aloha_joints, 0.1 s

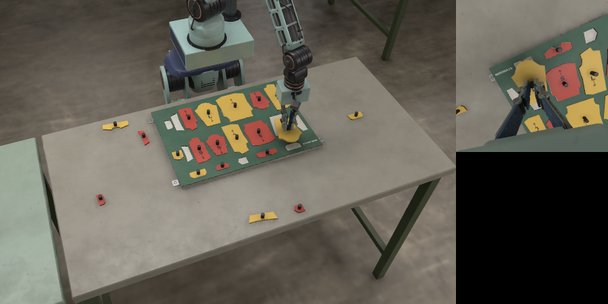R joints -21 30 -4 112 3 37 23, 461 144 66, 1 1 -100, -12 -99 -1, 11. Torso joints 397. Base. Camera 1440 -466 1222, -61 24 -76, 35 94 2
[-0.371, 0.531, -0.061, 1.959, 0.056, 0.642, 0.397, 0.08, 0.397, 0.000, 0.000, 0.000]

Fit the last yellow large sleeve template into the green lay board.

[-0.419, 0.490, -0.052, 2.086, 0.042, 0.564, 0.417, 0.00, 0.397, 0.000, 0.000, 0.000]
